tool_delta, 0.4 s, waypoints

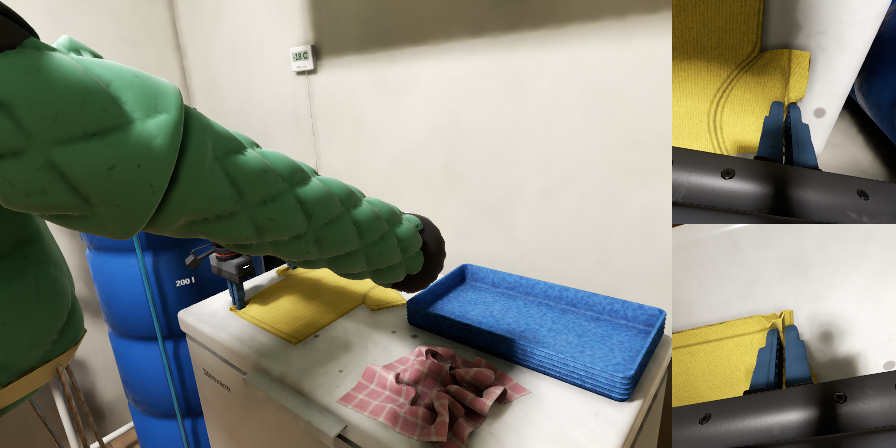R -276 490 973, 0 100 0, -72 0 69, 5. L -168 490 1182, 0 100 0, -72 0 70, 4. Base. Camera 504, -3 31 95, 100 10 0

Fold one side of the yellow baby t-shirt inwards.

R500497503500500500502 L501497503500500500502 B500500500
